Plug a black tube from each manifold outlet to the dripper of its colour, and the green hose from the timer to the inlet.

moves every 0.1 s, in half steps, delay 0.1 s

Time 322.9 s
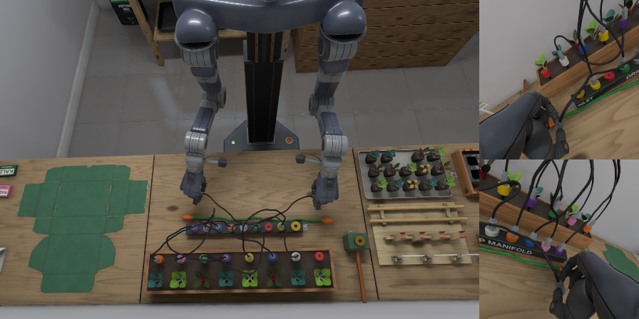C568 R458763322512599491460496409003t518534606i519559608m507545563r490543555l478542551e466747423 L559755315483598498495502600003t518467606i519442608m506455563r490457556l478458551e572747408

R562492501486524476500t501503498i500496497 L512480496496494526500
R562490501484526478500 L512480494496492526500
R562492501486526480500 L512480494496490526500
R562492501486526480500t500504498i501495498 L512480494496488524500
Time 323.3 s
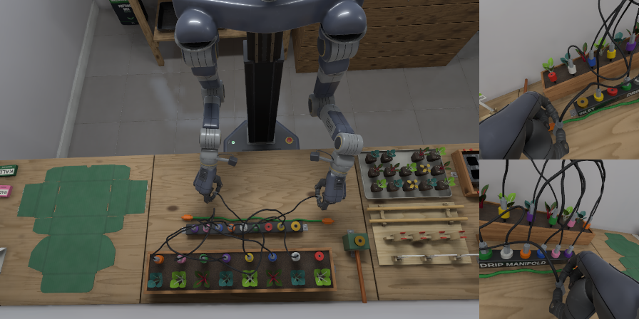C568 R472761322525594477442496418003t518534606i518559607m507545563r490543555l478542551e464747427 L561751313464593493489503599003t518467606i519442608m506455563r490457556l478458551e572747408

R564492501484528480500t500505498 L512482492496488524500
R564494501482528482500i501494498 L510482490496486524500
R564494499482528484500t500506497i501493497 L508480486496484522500
R564494497484528484500 L504480480496482522500
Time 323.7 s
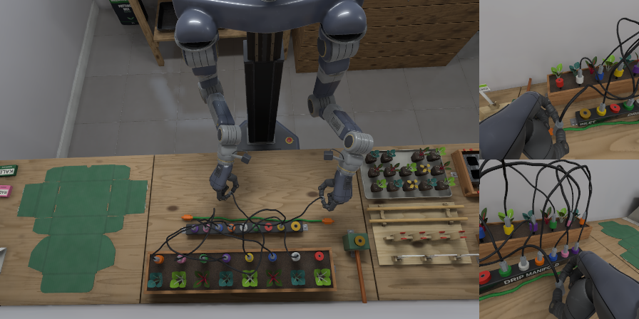C568 R485760321531587462428496430003t518533606i518558607m507545563r490543555l478542551e462746428 L563747311450586487480503598003t518467606i519442608m506455563r490457556l478458551e572747408

R566496493484528484500 L504478470494480522500
R564498491484528484500 L500478460494476520500
R562498487486528486500t500506498i501494498 L499476450494472518500
R554500483486526490500 L495476440494468516500
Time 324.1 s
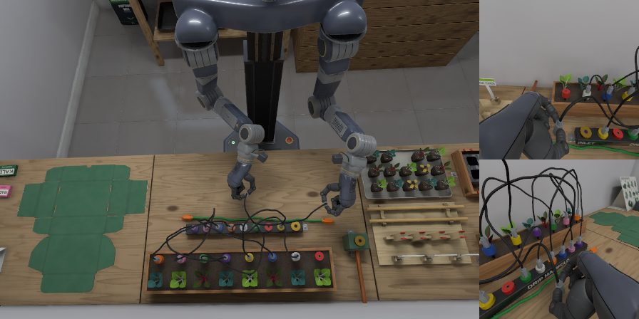C568 R499759319531578446415497448003t518533606i518558607m507545563r490543555l478542551e462747420 L564742304440576475465503594003t518467606i519442608m506455563r490457556l478458551e573747406

R546502479488522494500 L491478432494466512500
R536504476492520496500i501495497 L487480426496464508500t499496498l501500500
R530504472492518498500t500505497 L485482420496464506500t500495497i501506497
R530506464492516500500t500505498i501496498r499500500 L483488414496464506500t500494497
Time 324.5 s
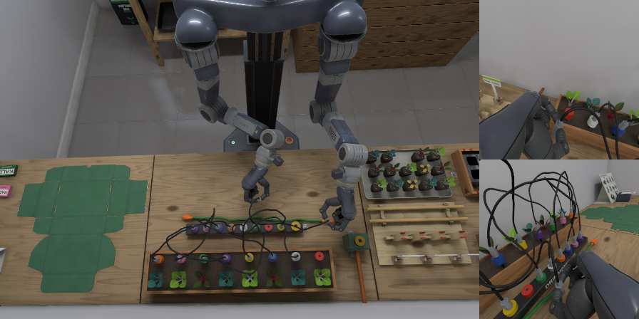C568 R510759313524571434407498464003t518533607i518558608m507545563r490543555l478542551e466747405 L562737288441569458443501582003t518467606i519442608m506455563r490457556l478458551e573746398

R531506452494514500500m500500501r499500501 L481496414496466506500t501493496i501508496
R525508438496510498500 L481518428496476504500t501491496i502509495
R517510428r500500501 L483540446498486502500t501490495
R511508438500500500500 L490546470
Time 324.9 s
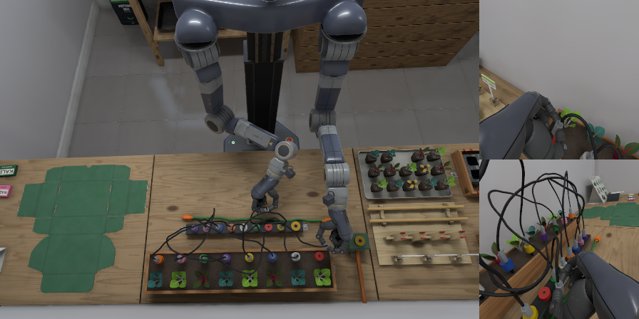C568 R516761302517568428403497474003t518533607i519558608m507545563r489543556l478542551e473744392 L558737269449565443426500567003t517466606i518442608m506455563r490457556l478458551e570742386

R507504456t501506497i501495497 L494538488
R502502478t500505497i501495498m500500499r500500499 L498522500t501493496i500508495
Lt501496498i499505497l500500499
Rt500506497 L500500502t501497499i499504498
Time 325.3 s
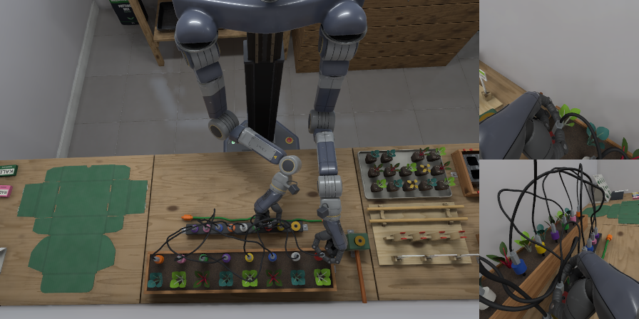C568 R518763291516568428403496475003t518533607i519558608m507545563r490543556l478542551e477741385 L557745264450564442424500565003t517466606i519442608m506455563r490457556l478458551e569741386

Rt500505498m500500501 Li501504498
Rr500500501
Rl501499501
hold
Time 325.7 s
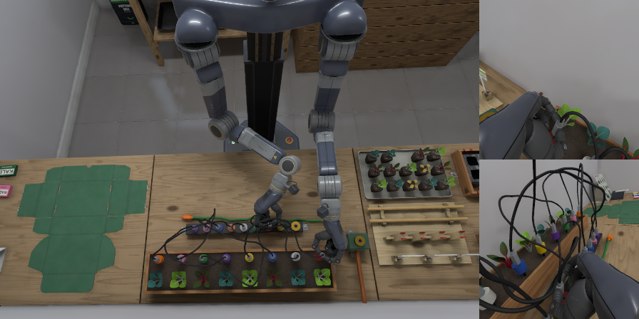C568 R518762291516568428403496475003t518533607i519558608m507545563r490543556l478542551e477741385 L557745264450564442424500565003t517466606i518441608m506455563r490457556l478458550e569741385

Lt501495498i501506497
hold
Ri500496498
Rm500499501
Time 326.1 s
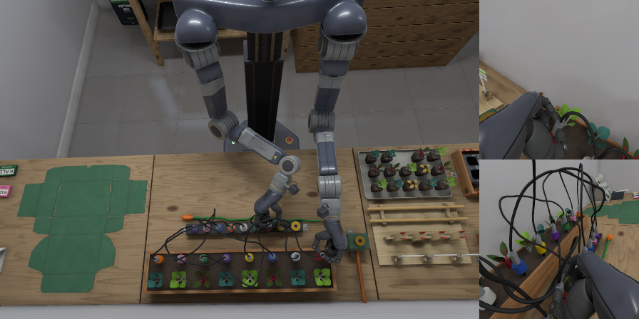C568 R518762291516568428403496475003t518533607i519558608m507545564r490543557l478541552e477741385 L557745264450564442424500565003t517467606i519442608m506455563r490457556l478458550e569741385

R500500502502500500500r500500501
R498502502510500502500l500500501 L500502502496500504500
R498502500518500506500 L500504502494500506500
R498504500520500508500 L500506500494500508500
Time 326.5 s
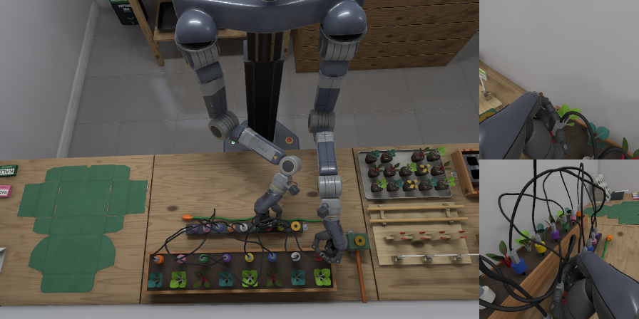C568 R517763292515571432403496475003t518533607i518558608m507544565r490543558l478541552e478740383 L557746264449563441424500565003t517467606i519442608m506455563r490457556l478458550e569742387

R498506500520502506500 L500506500494500508500
R498508500514502504500 L500508502496500506500
R498508500 L498508502
R498510502 L498508502
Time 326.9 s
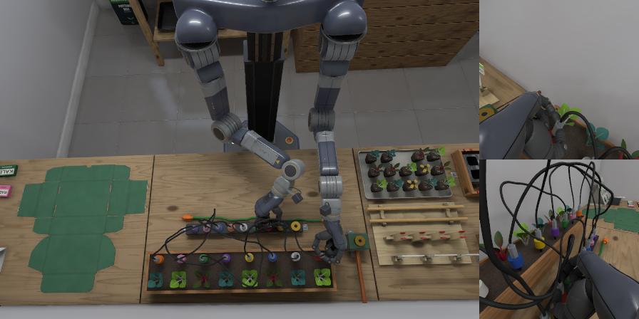C568 R517765292511579440403495475003t518533607i518558608m507544565r490543558l478541553e480738380 L557747264446558439424499565003t517467606i519442608m506455563r490457556l478458550e569742388

R498510502 L498508502
R500510502 L498508502
R500510502t500506497i501495498r500500499l501500499 L498508502
Rt500507497i501494497m500501499
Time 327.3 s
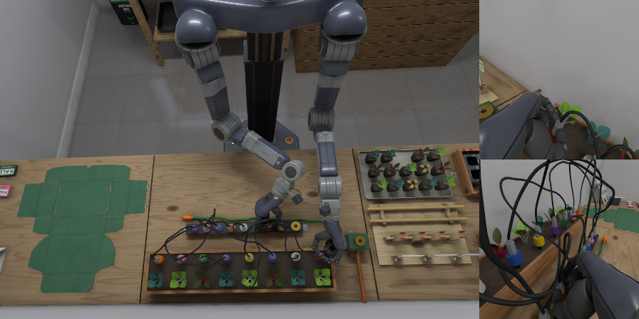C568 R517767292511579440403495475003t518533607i518558608m507544565r490543558l478541553e480738380 L557749264446558439424499565003t517467606i519442608m506455563r490457556l478458550e569743389

Rt500508496i501493496r500500498 Ll500500501
Rt501508496i502492496m500501498l500501499 Lt501493497i501507496
Rt501509495i502491495r500501499 Lt501492497i501508496
Lt501491496i501509495l501500500
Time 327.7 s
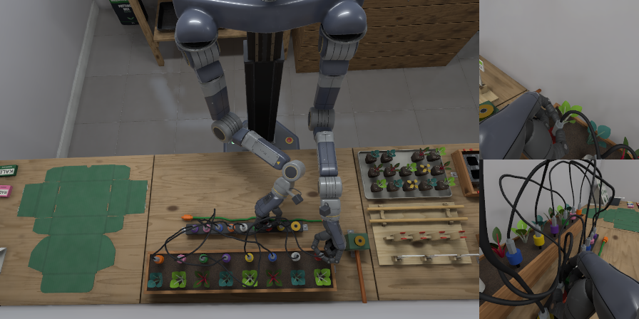C568 R517767292511579440403494475003t518534606i519558608m507545563r490542556l478542551e480738381 L557749264446558439424499565003t518467606i518442608m506455563r490457556l478458551e569743389

Lt501490495i502510495
Lt501488494i502511494
hold
Lt501489495
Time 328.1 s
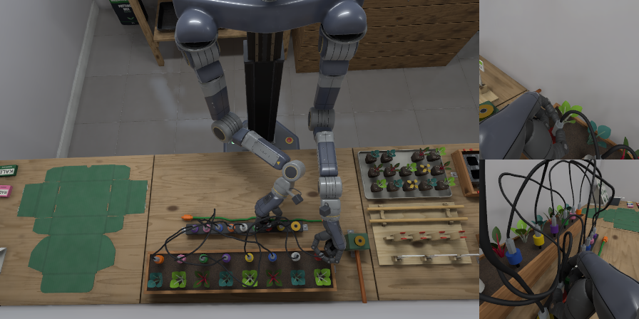C568 R517767292511579440403494475003t518534606i519558608m507545563r490543556l478542551e480738381 L557749264446558439424499565003t518466606i518442608m506455563r490457556l478458551e569743389

hold
hold
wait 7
Rt501512494i502488494m500500501 Lt502486493i503513493
R500502500502498498500t502520488i503482488r500499501l500499501 Lt503479487i505520487m500500501r500500501l500501501
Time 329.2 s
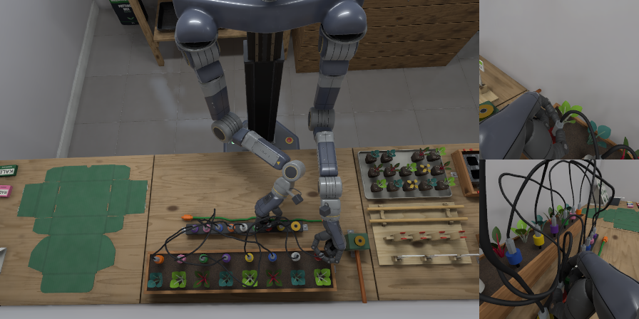C568 R517767292511579440403494475003t518534606i519558608m507545563r490543556l478542551e480738381 L557749264446558439424499565003t518467606i518442608m506455563r490457556l478458551e569743389

Rt503526483i504477482 L496504502502500498500t504474483i506523483
R500502496502498500500i503476482r499500500 Li506524482
Rr500501499l500500499 Lm500500499r500500499l500500499
R500506500t504526482m500500499
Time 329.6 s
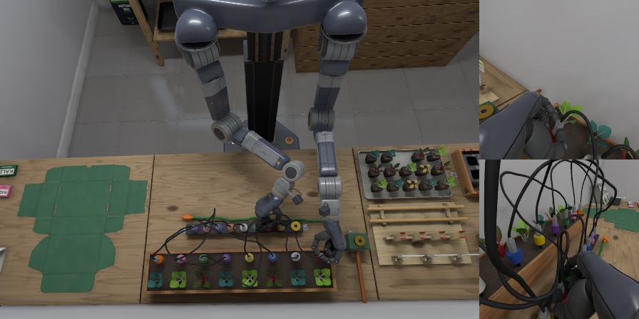C568 R517767292511580441403494475003t517534607i519558608m507545564r490543557l478541552e481738380 L557749264447559439424499565003t518466607i518442608m506455564r490457557l478459552e569743388

R500510502i505475481 L496510502
R500514502 L496514502
R500518502 L498518504
R500522502 L498522504
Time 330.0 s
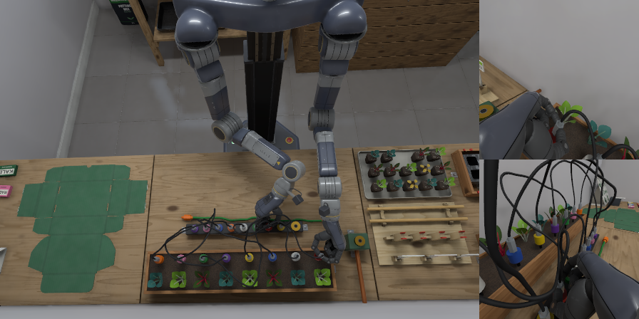C568 R518767292511580441403494475003t517534607i519558608m507545563r490543556l478541551e481738380 L557750264447558438424500565002t518466607i518442608m506455563r490457556l478459551e569743389

hold
hold
R498512500502500498500t504526482i505475481 L496510502t501480487i504519487
R498506500t503520488i504481487m500499503r500499502l501500501 L496504502t500493497i501507497
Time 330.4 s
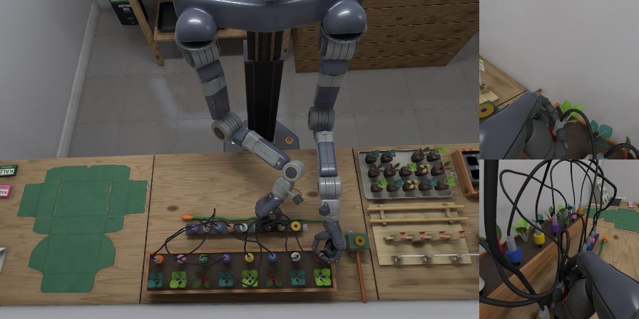C568 R517768292511580441404494474003t517534607i519558608m507545563r490543556l478541551e481738380 L557750264447558438424500565002t519466607i518442608m506455563r490457556l478459551e569743389

R498502500t501507496i501494495m500498507r500499504l501499505 L498500502t500501500i500499500
R498500502t500497501i499504499m500499507r500496507l501497506 L498498500t500502500i500498500
R500500502t500496501i499505499m500499508r500498507l501498506 L496498502t500504500i500496500
R500498500t500495501i499506500m499500506 L496496502
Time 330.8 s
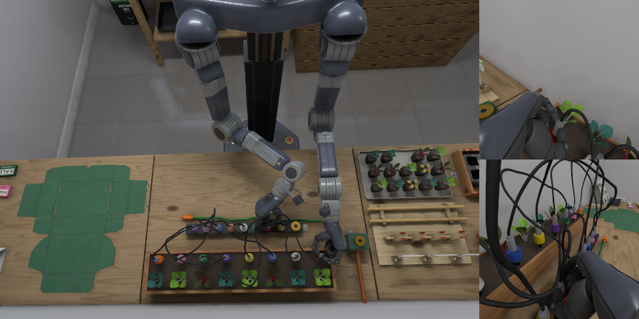C568 R518768292510580441403494475005t517532607i518561607m507543570r490540563l479539557e481738380 L557750264447559439424499565006t519468607i518440608m506455563r490457556l478459551e569743388

R498494500496500496500t500497499m499500502r500500502l500500503 L498492502502500496500
R496490500492500492500t500500499i499504500m500501501r500500502 L498486502506500492500i499498500m500501504r500501502l500500501
R494486500488500490500 L496482502508500490500t499500500m500502507r500502506l501502505
R494482500486500490500m500500501 L496480502510500488500m500502508r500501505l501501504
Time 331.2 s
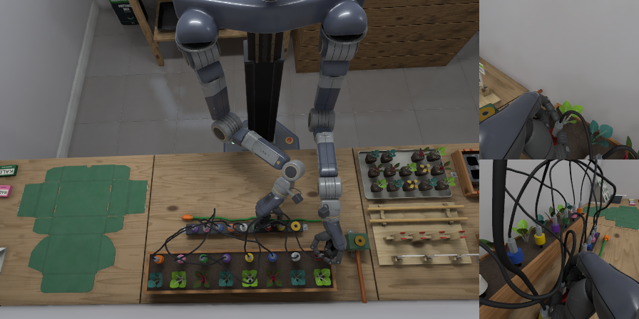C568 R518767292513578438403496475009t517530606i518563607m506544573r490540566l479539559e480738381 L557749264449563441424500565009t519470607i518437608m506456565r490458557l477459551e569742387

R494482500486500492500 L498482502510500490500t499499499m500500506r500501503l501501506
R496486500490500494500i499502501 L498486502508500492500m500499505r500500502l501501504
R498492500494500496500 Lr500500502l501501504
R498496502i499501501 L498496502r500500502l500500502
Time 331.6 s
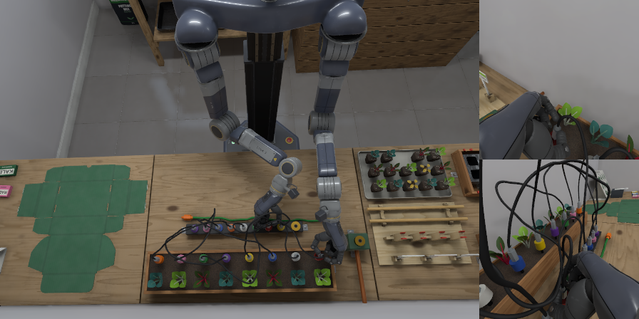C568 R518764291517572432403500475009t517531606i517565608m506544574r490540566l478539560e478740384 L557746264453570445424500565008t518470606i518436608m506457573r490459562l479461558e568740383

Ri500500501 Lr500500502
Lr500500502
Ri500499500 Lr500500502
hold
R498500502 Lr500501501
L498500502
hold
R498500502
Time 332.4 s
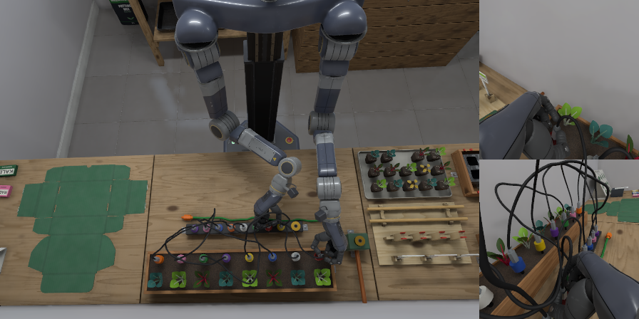C568 R517764291517571432403500475008t517531606i518564608m506543574r490540566l478539560e478740384 L557746264453570445424500565008t518469606i518436608m506456574r490460566l478461559e568740383

Ri500499499 L498498502
hold
Rt500504500i500495500 Lt500495500i501505500
R498500506 L500498502
R498500508t500504500i500495500 L502498502i501505500
R498498508i500497500 Li500503500
R498500506t500502500 L502500502
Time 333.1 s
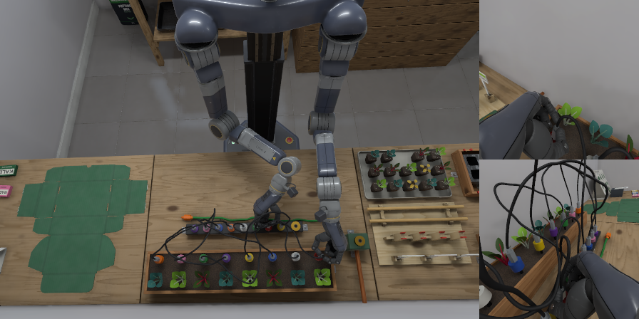C568 R517764292517571432403500475002t517534607i518559608m506543574r490540566l478539560e477741385 L557746264453570445424500565001t518465606i519441608m506456574r490460566l478461559e568740383

R500504504t500501500 L500504502
R500508504t501502498i501495498m500500499r500500499l500501499 L500508502t500499499i501505498m500500499r500500499
R498510504t501506496i502490495m500500497r500500497l501500497 L498510502t500499501i500501500m500500501r500500501
R498512502t500509495i502489494 L498510502t500499499i501504498m500500499r500500499
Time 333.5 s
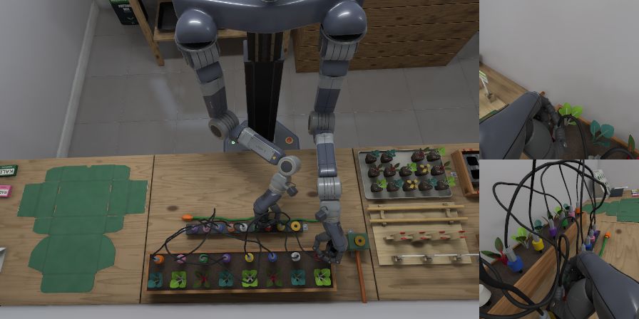C568 R517764293517571432403500475000t518536606i518557608m506543574r490540566l478539559e477741385 L557746264453569445424500565000t518464606i519443608m506456574r490460566l478461559e568740383

Rt500508496m500500497r500500497l501501497 Lt500495498i501506497m500500497r500500497l501500497
Ri502492496m500500497r500500497l501501497 Lt500493497i501508496
Rt500506497i502493497m500500497r500500497 Lt500494498i501507497m500500497r500500497
Rt500506498i501494498m500500497r500500497l500500498 Lt500495498i501506497m500500497r500500497l501499498
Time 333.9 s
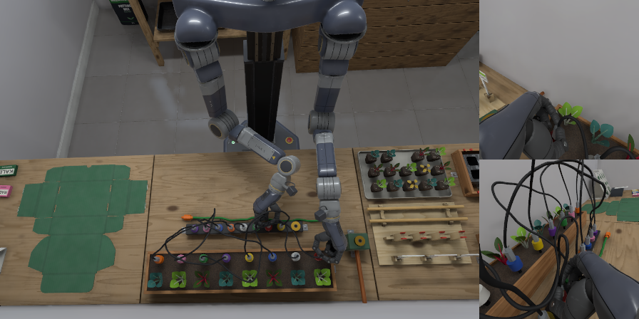C568 R517765293517571431403500475000t519536605i519556607m506543570r490540562l479540556e477741385 L557747264453569445424501565000t518464606i519444607m507456571r490460563l479461557e568740383

Rt499505498m500500497r500500497l500500498 Lt500496499i501505498m500500497l501499498
Rt499504498i500495498m500500497l500500498 Lt500497499i501504498m500500497r500500497l500500498
Rt499504499m500500497r499501498l500501498 Lt499498499i500503499m500500497r500499498l500500498
Rt499503499i500496499m500501498 Lt499499500i500502499m500500499
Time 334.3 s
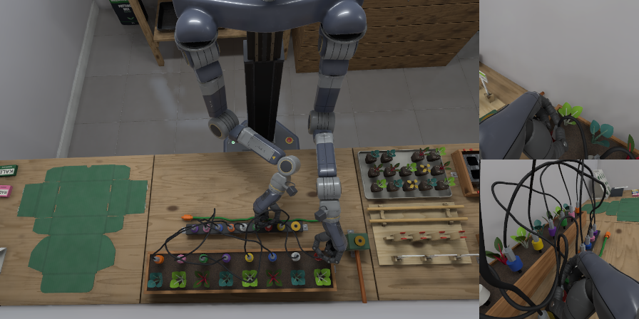C568 R517765293517571431403500475000t519536605i519555607m506543566r491540558l479540553e477741385 L557747264453569445424501565000t519464606i519444608m507456567r490460560l479460554e568740383

R500512502i500497499 L500512502m500500501r500499501l500500501
R500518502r500502499 L500520502t499500500i500501500m500500503
R502524500m500500501r500502500 L500526504m500500503r500500503l500500502
R502528498i500496499r500501500l500500501 L500530506m500500503l500500502
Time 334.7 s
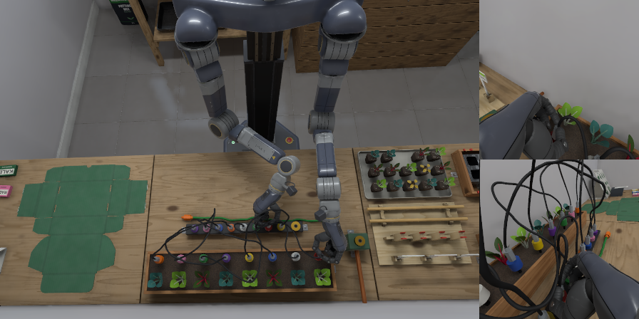C568 R517765293518570431403500475000t519535605i519556606m506544564r490542557l479541552e477741385 L557747264453569444424501565000t518464605i519444607m507456568r490459560l479460555e568740383

R502532496t499505499i500494499 L500534504t499498500i500502500m500500501
R502534494t499507498i501493498m500501499r500500499l500501500 L500538502t499497500i500503500m500500499r499500499l501500500
R502536494t499509497i501491498r500501499l500501499 L500538502t500496499i501504499m500500497r499499497l500500498
Ri501491498m500501498 Lt500495499r500500497
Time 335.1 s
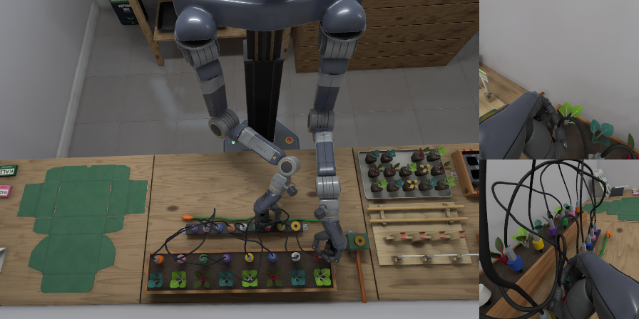C568 R517765292518570430403500475000t520535605i519555605m506545564r490542557l478541552e478740385 L557747264453568443424502565000t518465605i519445606m507456569r490459562l479460556e568741384

Rt499510496i501491498r500501499l500500499 Lm500500497r500499497l500499498
Lt499494499i500505499m500500497r500499497l501499498
R502526500 Lt499493498i500506498m500500497l501499498
Rt498509496i501492498 Lm500499498r500499498l500499498
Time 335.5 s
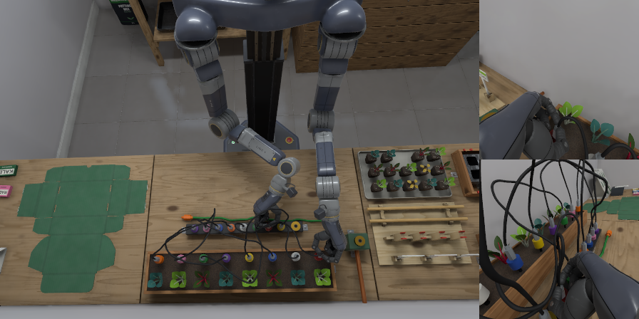C568 R517766292517570431403500475000t520535605i519555605m506545563r490543556l478542551e478740384 L557747264453568443424502565000t519464605i519445606m507456565r490458558l479459553e568741384

Lm500499498
Rt498508497i501493498 L500538502r500499499
L500542500l500500499
Rt498507497i501493499 L498544500t499493498
